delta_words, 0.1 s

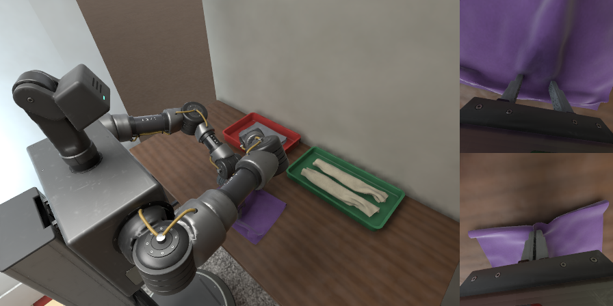R 44 890 705, 0 100 0, 71 0 -70, 2. L -66 917 594, 1 100 0, 71 -1 -71, 54. Base. Camera 1755, -6 68 73, 100 9 0

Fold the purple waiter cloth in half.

R close 2 L down 3 B500500500
